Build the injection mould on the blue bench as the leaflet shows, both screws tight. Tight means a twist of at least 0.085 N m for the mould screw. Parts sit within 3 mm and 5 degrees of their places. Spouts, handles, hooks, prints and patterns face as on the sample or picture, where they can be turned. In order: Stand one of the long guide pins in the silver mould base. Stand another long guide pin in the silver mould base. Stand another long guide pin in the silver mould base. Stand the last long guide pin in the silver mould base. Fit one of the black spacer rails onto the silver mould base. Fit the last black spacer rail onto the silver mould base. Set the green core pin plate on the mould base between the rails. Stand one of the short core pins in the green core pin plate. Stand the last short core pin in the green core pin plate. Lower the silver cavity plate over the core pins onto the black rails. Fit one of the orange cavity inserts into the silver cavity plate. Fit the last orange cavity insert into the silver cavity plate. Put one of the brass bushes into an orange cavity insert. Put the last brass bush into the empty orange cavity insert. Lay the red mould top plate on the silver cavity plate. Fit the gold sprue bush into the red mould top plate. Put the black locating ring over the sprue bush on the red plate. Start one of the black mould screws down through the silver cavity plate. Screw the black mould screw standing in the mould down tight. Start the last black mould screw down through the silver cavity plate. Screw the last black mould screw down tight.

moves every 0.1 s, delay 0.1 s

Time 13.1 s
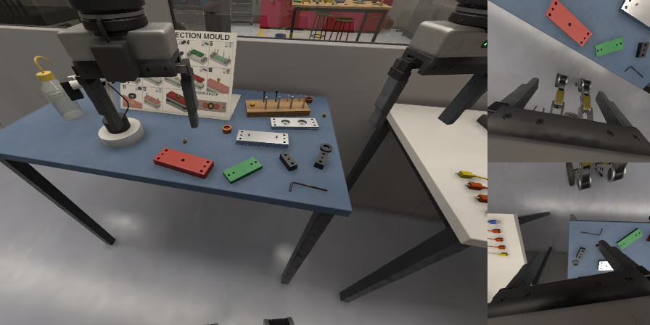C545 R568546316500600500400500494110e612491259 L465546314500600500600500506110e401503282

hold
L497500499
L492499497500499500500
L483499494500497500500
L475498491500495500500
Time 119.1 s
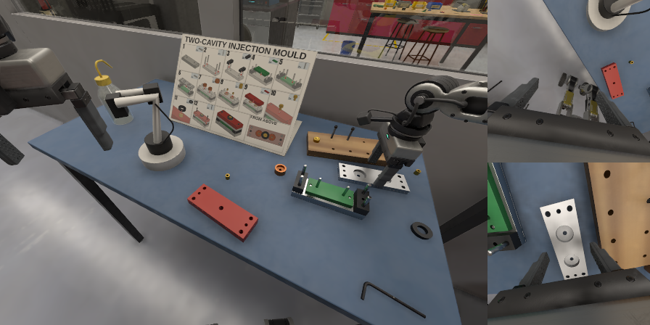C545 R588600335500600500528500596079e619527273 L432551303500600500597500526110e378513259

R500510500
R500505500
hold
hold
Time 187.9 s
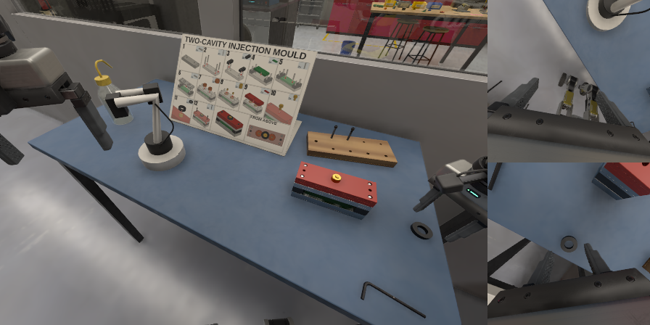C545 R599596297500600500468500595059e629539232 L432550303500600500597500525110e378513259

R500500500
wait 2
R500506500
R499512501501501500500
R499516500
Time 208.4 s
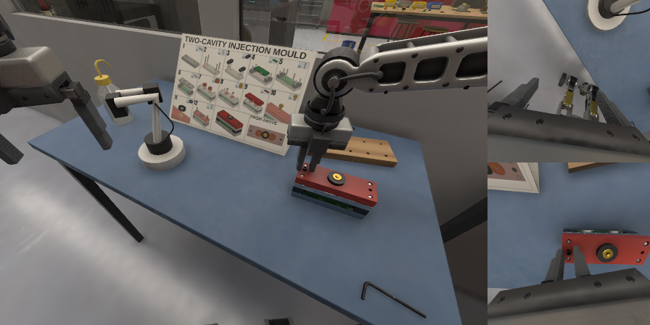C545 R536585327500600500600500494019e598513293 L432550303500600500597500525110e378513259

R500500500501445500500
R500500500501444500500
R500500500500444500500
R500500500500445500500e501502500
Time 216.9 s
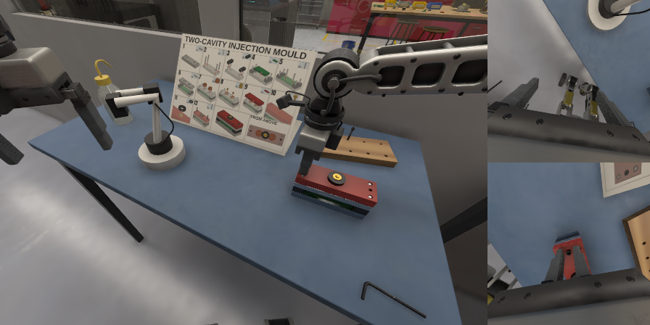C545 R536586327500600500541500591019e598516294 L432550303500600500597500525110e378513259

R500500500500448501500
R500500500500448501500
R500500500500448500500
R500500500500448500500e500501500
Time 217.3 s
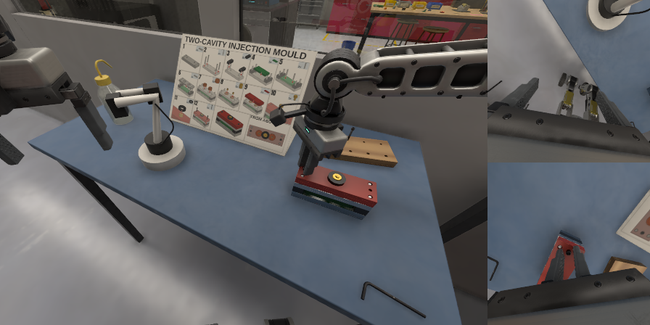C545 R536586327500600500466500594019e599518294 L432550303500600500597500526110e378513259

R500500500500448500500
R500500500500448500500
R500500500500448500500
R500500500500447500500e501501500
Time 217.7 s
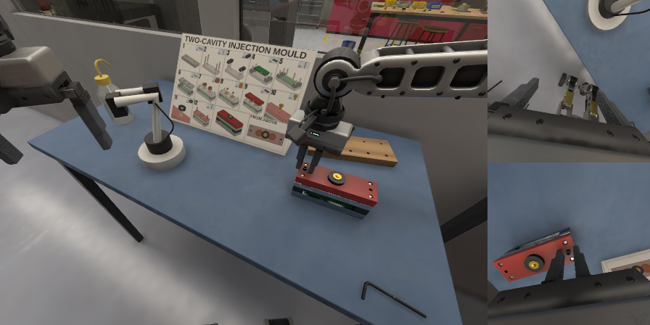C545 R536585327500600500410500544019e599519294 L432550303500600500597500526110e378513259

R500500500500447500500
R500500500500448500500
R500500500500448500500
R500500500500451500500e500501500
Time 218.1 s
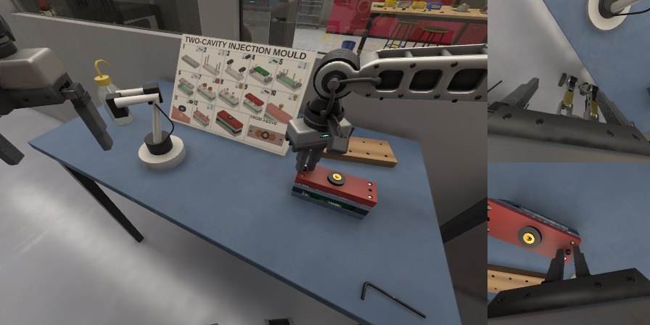C545 R536586327500600500405500468019e600520294 L432551303500600500597500525110e378513259

R500500500500464500500
R500500500500479500500
R500500500500491500500
hold
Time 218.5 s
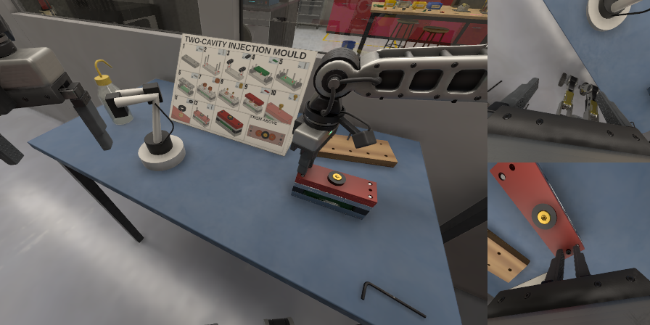C545 R536586327500600500435500424019e600521294 L432550303500600500597500526110e378513259

hold
R500500500500500500482
hold
hold
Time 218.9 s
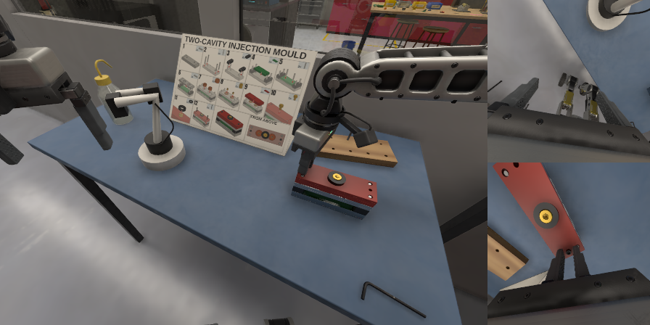C545 R536586327500600500437500423009e600521294 L432550303500600500597500526110e378513259

hold
R500500500500503500500
R500500500500515500500
R500500500500530500500
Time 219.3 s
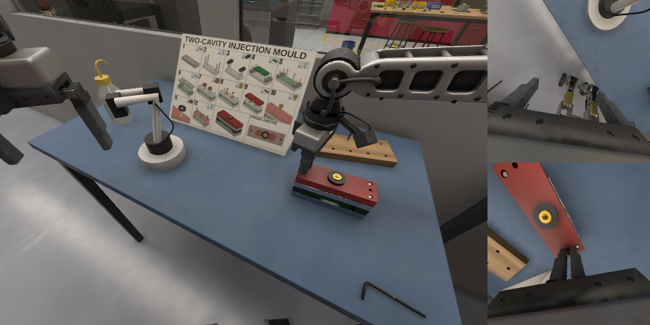C545 R536586327500600500434500425009e600521294 L432550303500600500597500526110e378513259

R500500500500542500500e499497500
R500500500500548500500
R500500500500551500500
R500500500500552500500e499496500
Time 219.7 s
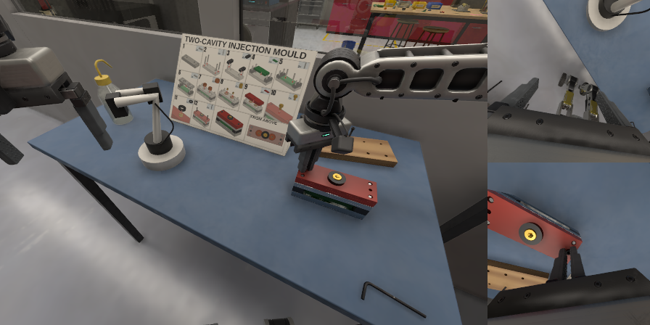C545 R536586327500600500402500479009e599520294 L432550303500600500597500526110e378513259

R500500500500552500500
R500500500500552500500
R499500500500552500500
R499500500500552500500e498495500
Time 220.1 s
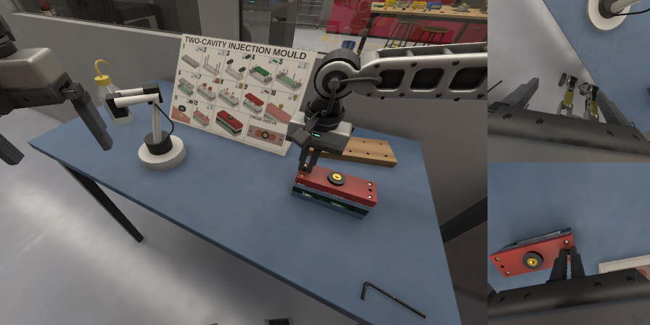C545 R536586327500600500415500553009e599519294 L432551303500600500597500525110e378513259

R499500500500552500500
R499500500500553500500
R499500500500553500500
R499500500500552500500e498495500
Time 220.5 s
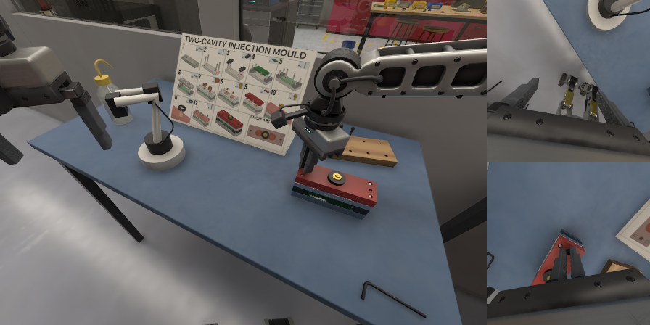C545 R536586327500600500476500597009e599517294 L432550303500600500597500526110e378513259

R499500500500552500500
R499500501500552500500
R499500501500552500500e499496500
R499500501500552500500
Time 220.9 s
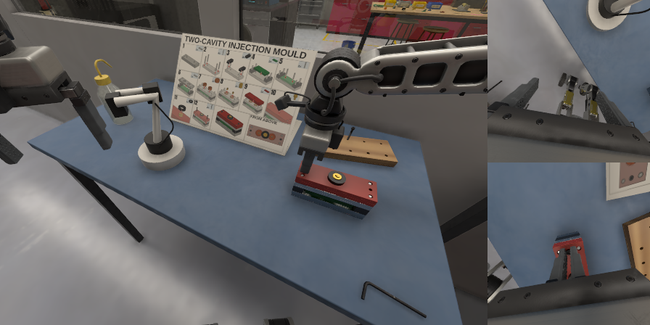C545 R536586327500600500550500586009e599516294 L432550303500600500597500526110e378513259

R499500501500552500500
R499500501500552500500e498494500
R499500501500552500500
R499500501500552500500
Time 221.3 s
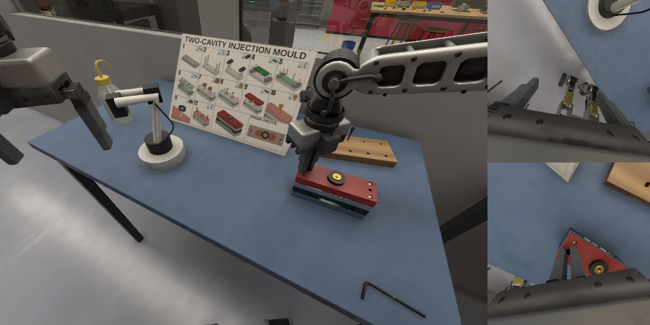C545 R536586327500600500596500527009e598514294 L432550303500600500597500525110e378513259

R499500501500552500500
R500500501500552500500e497492499
R500500501500553500500
R500500501500553499500
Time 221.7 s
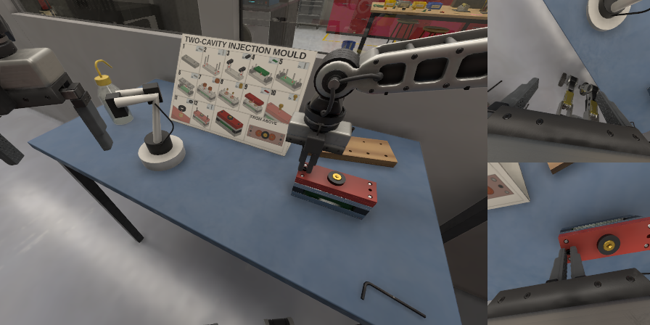C545 R536586327499600500588500452009e597512293 L432550303500600500597500526110e378513259

R500500501500552499500
R500500501500552500500
R500500501500552500500
R500500501500550500500e496493500
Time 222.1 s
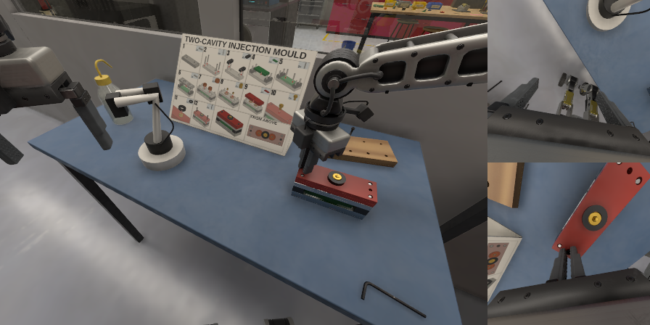C545 R536586327500600500530500405009e597510293 L432550303500600500597500526110e378513259

R500500501500538500500
R500500501500525500500
R500500500500512500500
hold
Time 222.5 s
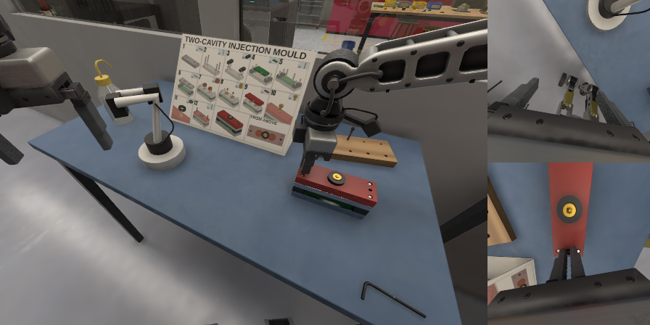C545 R536586327500600500481500402009e596508293 L432550303500600500597500525110e378513259

hold
R500500500500500500510
hold
hold
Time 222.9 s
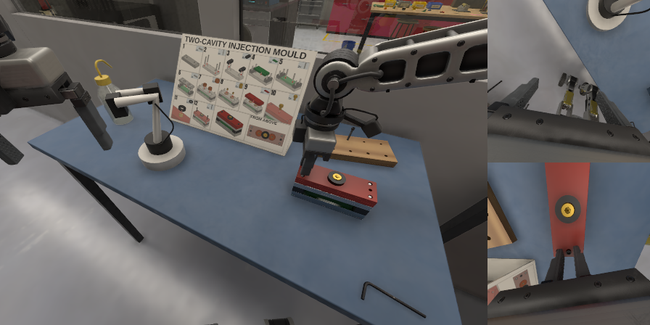C545 R536586327500600500479500402019e596508293 L432550303500600500597500526110e378513259

hold
R500500500500497500500
R500500500500483500500
R500500500500467500500
R500500500500456500500
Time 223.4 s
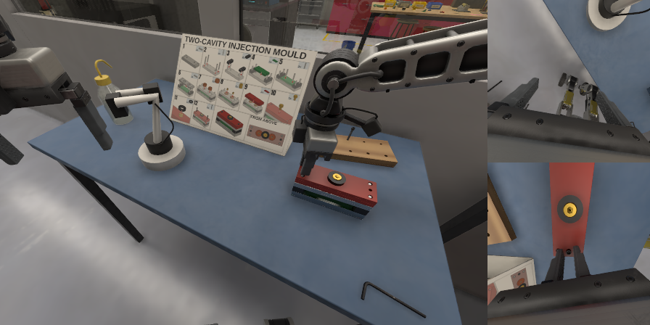C545 R536586327500600500490500401019e596508293 L432550303500600500597500526110e378513259

R500501500500450500500
R500500500500448500500e501502500
R500500500500448500500
R500500500500448500500
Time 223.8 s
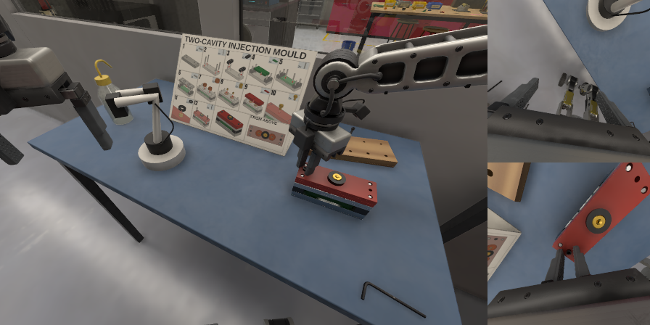C545 R536586327500600500556500417019e597510293 L432550303500600500597500526110e378513259

R501501500500448500500
R500500500500448500500
R499500500500448500500e502503500
R500500500500448501500
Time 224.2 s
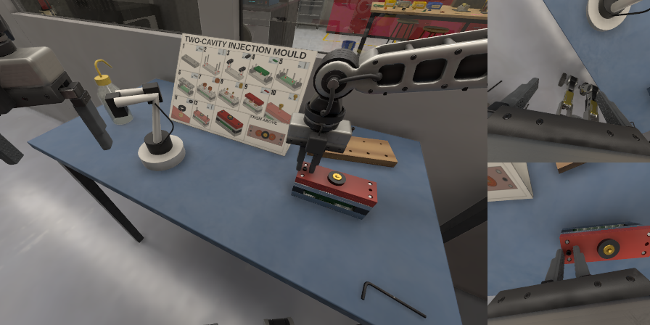C545 R536586327500600499598500480019e597513294 L432550303500600500597500526110e378513259

R500500500500448501500
R500500500500448500500
R500500500501448500500e501502500
R500500500501448500500
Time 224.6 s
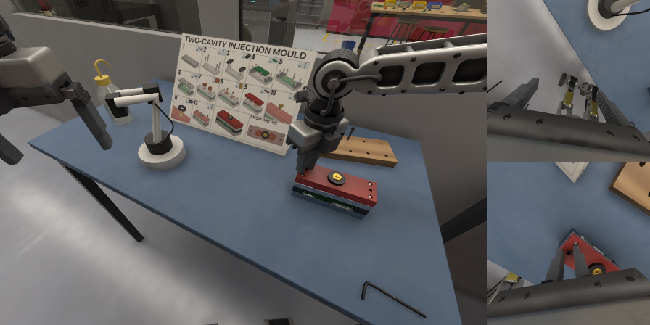C545 R536586327500600499584500554019e598515294 L432550303500600500597500526110e378513259

R500500500500447500500
R500500500500447500500
R500500500500448500500e501503500
R500500500500448500500
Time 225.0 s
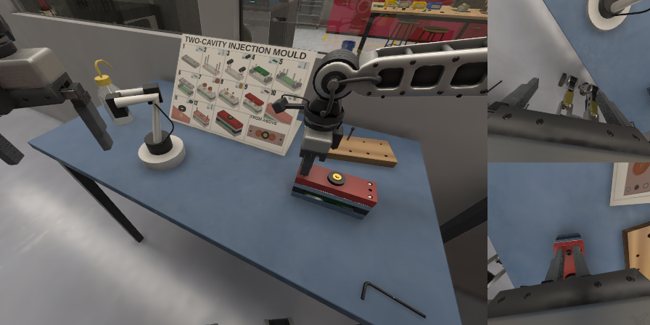C545 R536586327500600500523500597019e599517294 L432551303500600500597500525110e378513259

R500500500500448500500
R500500500500448500500e500501500
R500500500500448500500
R500500500500448500500
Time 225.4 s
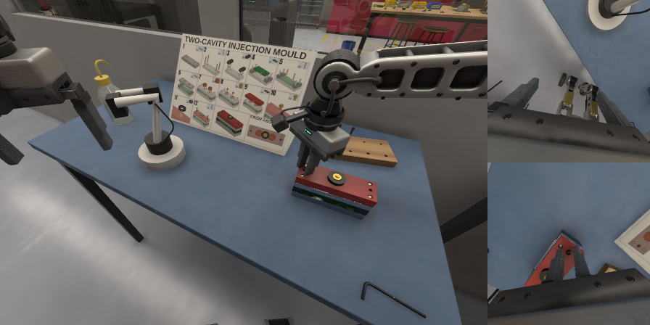C545 R536586327500600500449500586019e599518294 L432550303500600500597500526110e378513259

R500500500500448500500
R500500500500448500500
R500500500500448500500e500500500
R501500500500448500500
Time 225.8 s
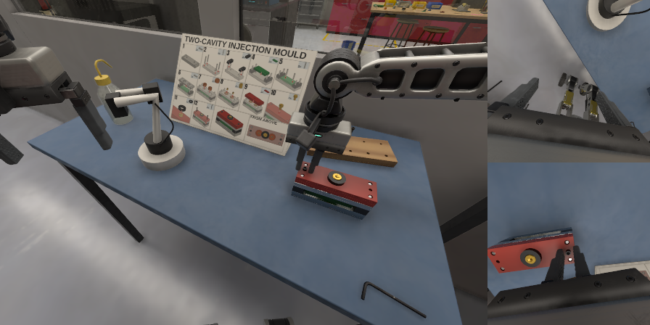C545 R536586327500600500403500526019e599520294 L432550303500600500597500526110e378513259

R500500500500448500500
R500501500500448500500
R500500501500450500500
R500500500500464500500
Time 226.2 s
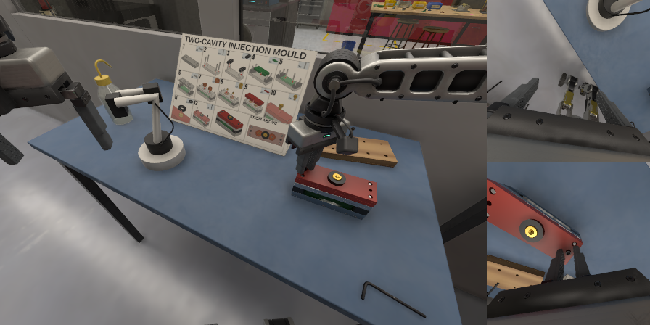C545 R536586327500600500413500452019e600521294 L432550303500600500597500525110e378513259

R500500500500479500500e499497500
R500500500500491500500
hold
hold
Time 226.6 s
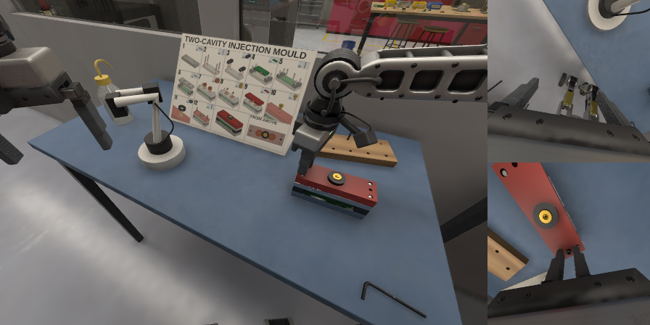C545 R536586327500600500436500423019e600520294 L432550303500600500597500526110e378513259

R500500500500500500482
hold
hold
hold
